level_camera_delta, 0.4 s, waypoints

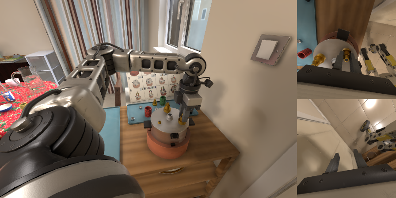R 387 292 -345, 0 100 0, -97 0 24, 44. L 139 315 362, 0 100 0, 13 0 -99, 20. Base. Head 55 33. Camera 487, 0 54 84, 100 0 0

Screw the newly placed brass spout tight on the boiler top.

R500500500 L500501500500499500520
